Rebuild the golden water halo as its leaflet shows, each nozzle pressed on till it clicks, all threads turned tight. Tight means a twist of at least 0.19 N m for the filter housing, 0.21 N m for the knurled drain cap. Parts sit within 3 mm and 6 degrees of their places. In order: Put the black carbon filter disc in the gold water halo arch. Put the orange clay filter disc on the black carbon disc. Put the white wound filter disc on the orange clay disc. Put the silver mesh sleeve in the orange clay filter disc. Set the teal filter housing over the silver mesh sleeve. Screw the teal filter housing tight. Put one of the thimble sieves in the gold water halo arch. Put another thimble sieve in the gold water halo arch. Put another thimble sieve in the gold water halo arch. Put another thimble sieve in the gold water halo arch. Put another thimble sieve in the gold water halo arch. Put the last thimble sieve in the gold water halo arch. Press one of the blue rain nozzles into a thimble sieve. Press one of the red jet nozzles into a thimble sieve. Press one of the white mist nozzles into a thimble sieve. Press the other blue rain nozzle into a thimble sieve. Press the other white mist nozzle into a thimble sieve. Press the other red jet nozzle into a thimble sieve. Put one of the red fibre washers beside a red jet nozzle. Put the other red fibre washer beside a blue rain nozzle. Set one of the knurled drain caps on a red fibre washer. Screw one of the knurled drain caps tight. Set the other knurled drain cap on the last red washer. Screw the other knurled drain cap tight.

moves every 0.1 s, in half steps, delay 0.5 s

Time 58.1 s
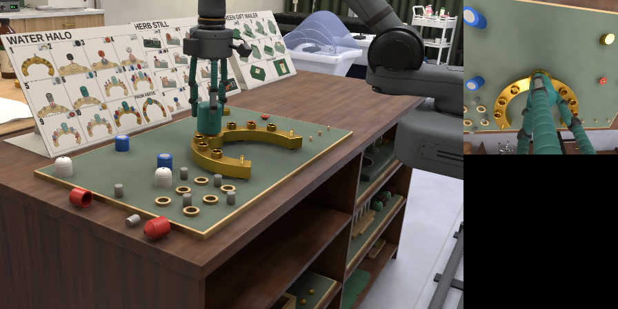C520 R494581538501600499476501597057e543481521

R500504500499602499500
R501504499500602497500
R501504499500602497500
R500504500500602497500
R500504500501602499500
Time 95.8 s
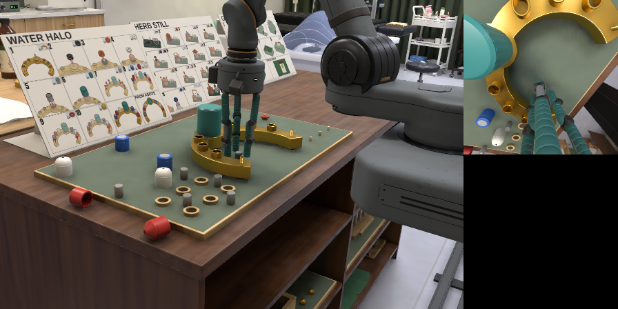C520 R511594513500600498581501558034e536472489

R504502502
R503502500
hold
hold
R500500500500500500478
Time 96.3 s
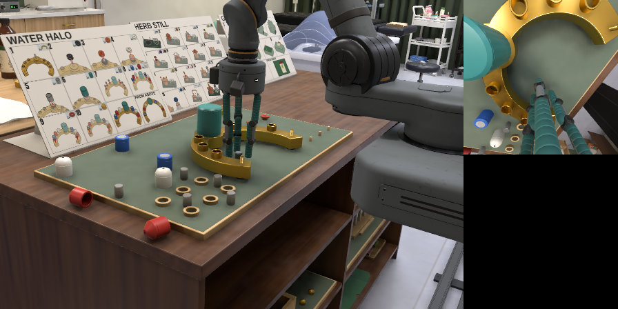C520 R511594513500600499581500558034e536472489

hold
hold
hold
hold
hold
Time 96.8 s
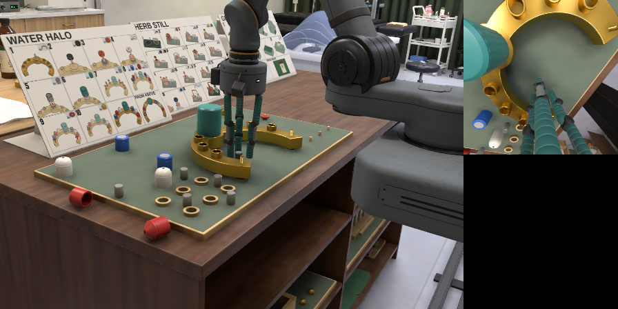C520 R512594513500600499581500558034e536472489

hold
hold
R500486500
R497468497
R489454486
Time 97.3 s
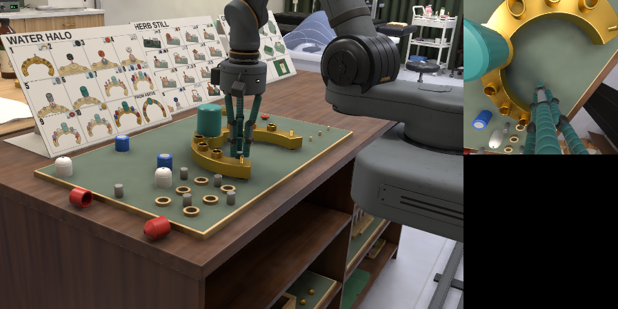C520 R512594513500600499581500558016e536472489

R478446471
R463448455
R452456443
R453468445
R463480455
R479500475
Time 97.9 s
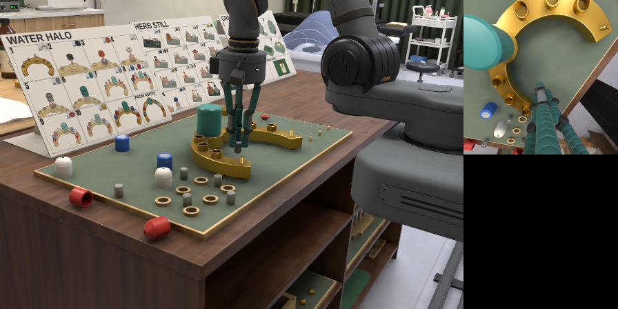C520 R510587511500600499581501558016e539469485

R493516493499500501500
R500520500
R499512501
R500506500
hold
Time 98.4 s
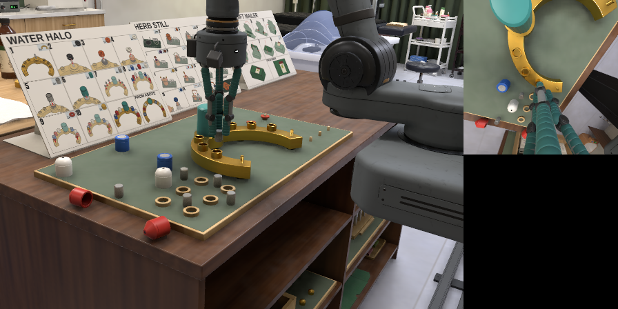C520 R500577498501600499581500558016e538466473

hold
hold
R500506500
R500512500
R500520500
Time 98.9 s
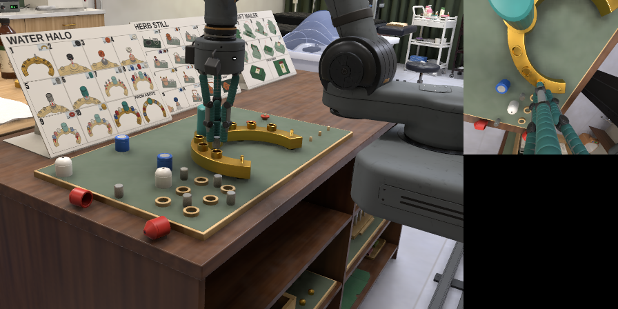C520 R499581498500600499581501558016e536467474

R500522500
R500516500
R500510500500500500510
hold
hold
R500500500
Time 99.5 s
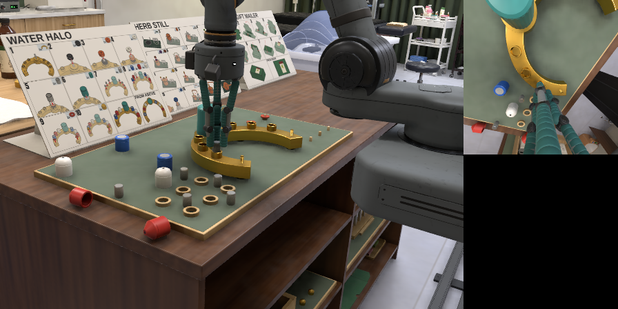C520 R500584498501600499581500558016e535468475

hold
hold
hold
hold
hold
hold
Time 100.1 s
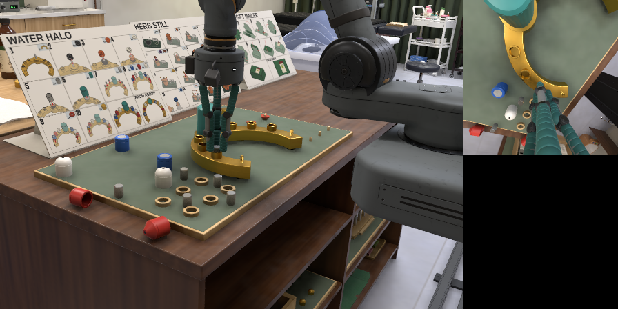C520 R499586498501600499581500558016e533469476

R500482500
R500466497500498500515
R502464482501490501500
R504474460500480500500
R504486444500470500500
R503500436500466500500
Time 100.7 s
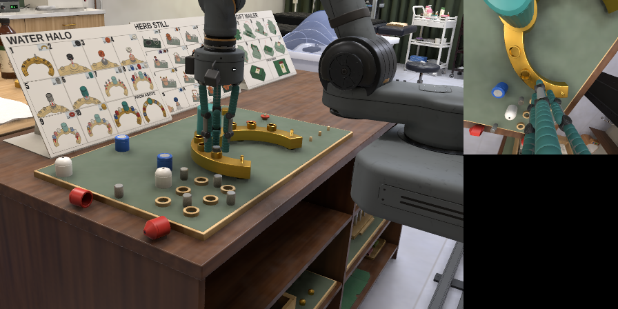C520 R499586498500600499581500558026e533469476

R503516436499466499500
R503530442499468499500
R501538460500480500500
R502540482500490500500
R503530494
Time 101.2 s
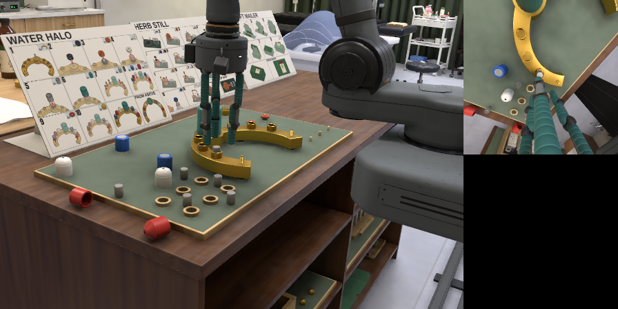C520 R500579488500600499570501572041e539466468

R500516500
hold
R500500500
hold
hold
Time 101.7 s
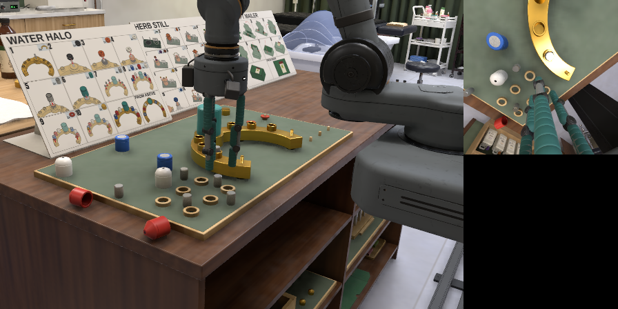C520 R501587477501600499554500584041e535466464

R501512501
R501524501
R501526501
R500520500
hold
hold
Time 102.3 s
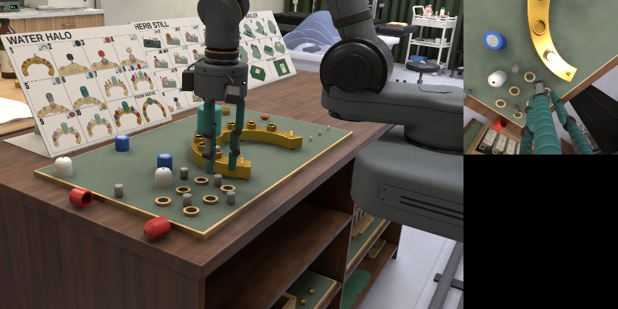C520 R501589477500600499554500584041e533467465

hold
R500500500500500500471
R500502500
hold
hold
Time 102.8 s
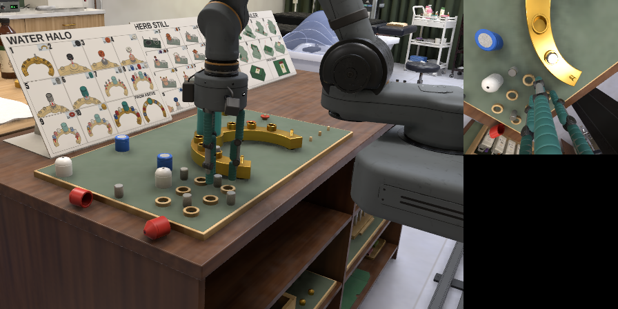C520 R501594478501600499554500584041e529469467

hold
hold
hold
hold
R500500500500500500495
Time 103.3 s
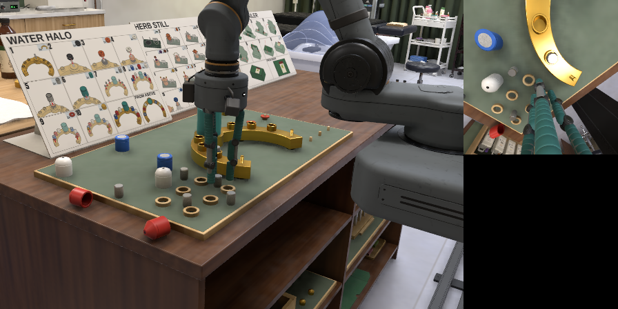C520 R501594478501600499554500584027e529469467

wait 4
R500482500
R501462501
R505440509
R511432520
R523450550
R534476580
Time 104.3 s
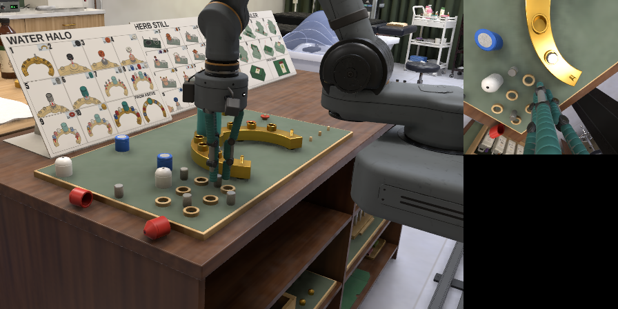C520 R501594478500600499554500584016e529469467

R540490595
R541494596
R543494595e514504547
R543494595
R543494595
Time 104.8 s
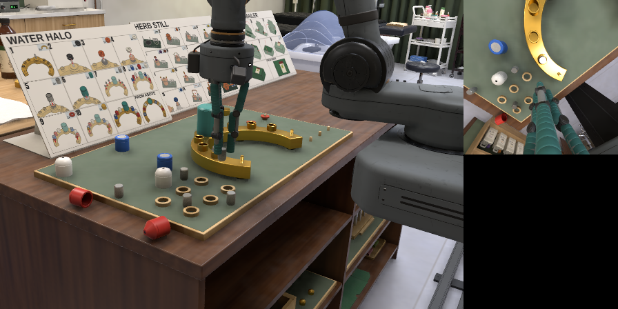C520 R504580483500600500554500584016e542464465

R543494595
R541494593
R541494593
R541494593501500499500
R541496593
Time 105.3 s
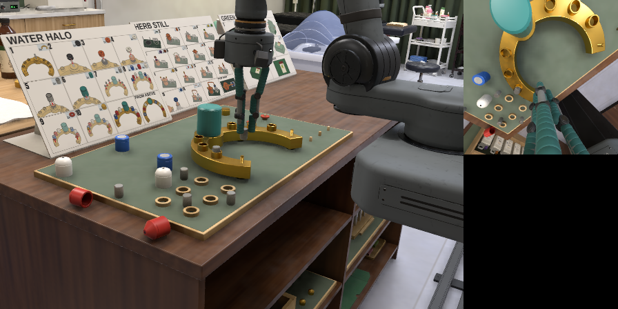C520 R515578509500600498554502584016e547465479

R537498586
R532502572
R517514542
R505524514
R500522503
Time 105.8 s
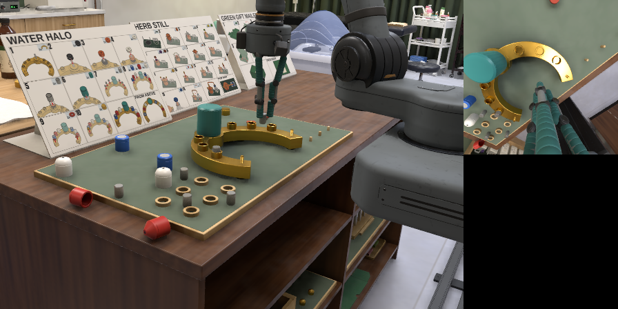C520 R525576532500600498554502584016e552468496

R499512499
R501504499
R500502500
hold
hold
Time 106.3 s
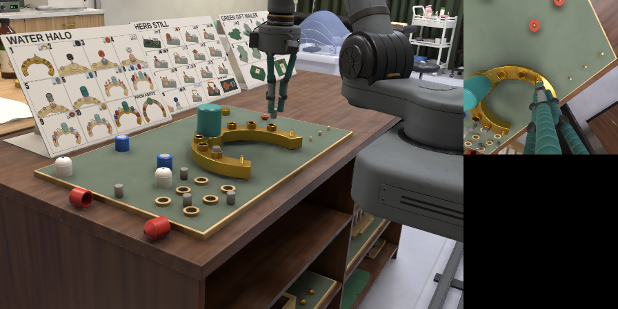C520 R533579550500600498554501584016e555471507

R497506500
R496512498
R497520497
R499522499
R500518500
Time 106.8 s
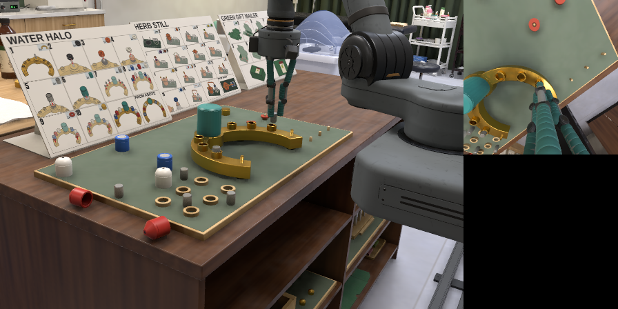C520 R533581550500600499554501584016e554472508

R501512501501500501510
hold
hold
hold
hold
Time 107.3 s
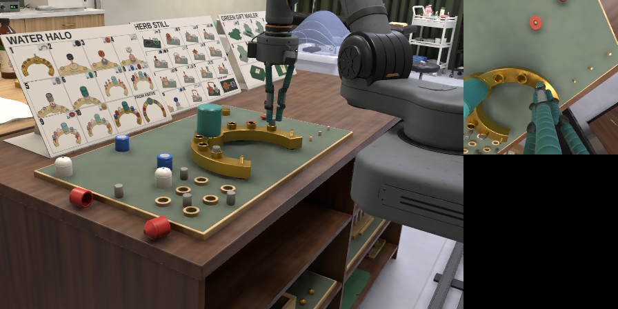C520 R532584550501600499554501584016e553473509

hold
R500482500
R497464494500500500515
R491464467
R483478436
R476492413
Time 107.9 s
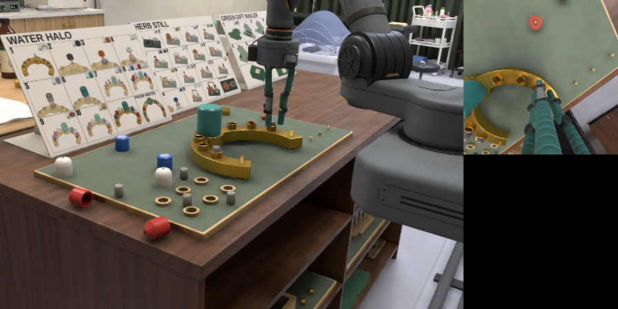C520 R533586550500600499554501584026e553473510

R472500400
R472504394497500500500
R471506393
R471506393
R471504393
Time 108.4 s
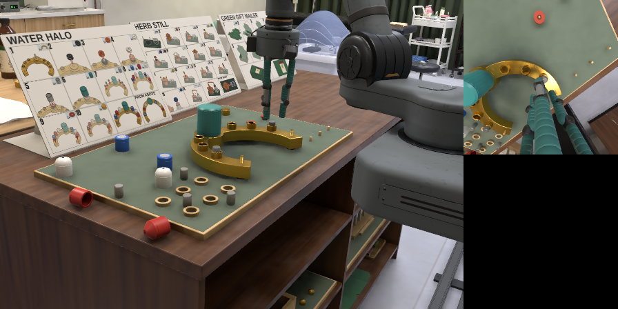C520 R531579543500600500554501584041e554469502

R471504393
R470504396
R472504394
R472504394
R471504393
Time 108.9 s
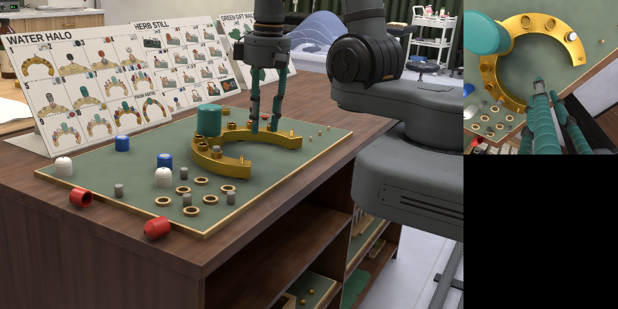C520 R523580514500600499554501584041e551465483

R469506394
R472508400
R476510407
R482522434e470504460
R491532464e461508471
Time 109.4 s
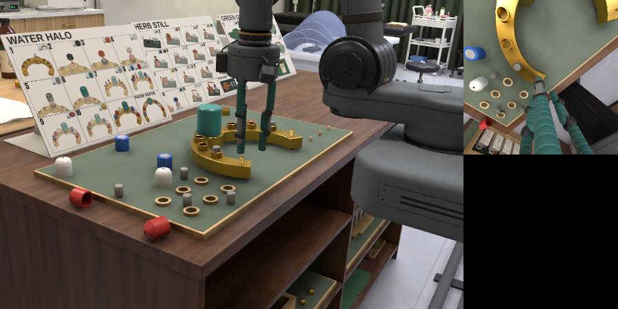C520 R515581485500600499554500584041e548463465

R496528487e469508485
R500516497e485506495
R500506500e496502498
hold
hold
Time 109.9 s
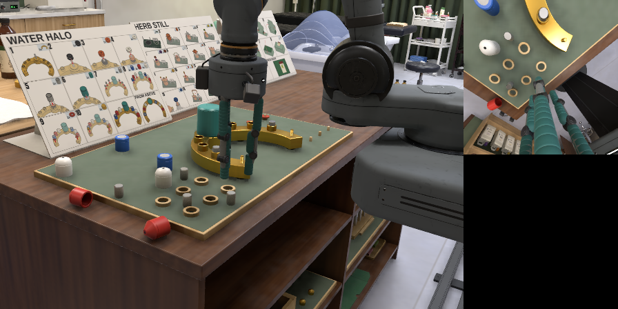C520 R508584460500600500554500584041e542464450

hold
hold
hold
R500512500
R501524499e475510499
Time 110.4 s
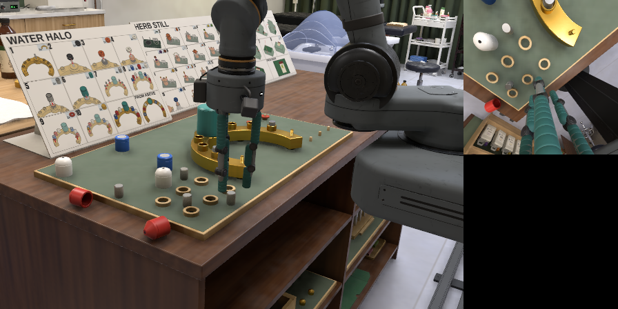C520 R508589458500600499554501584041e538465448

R501526499e473510498
R501518499e482510501
R501510501
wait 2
R500500497500500500471
hold
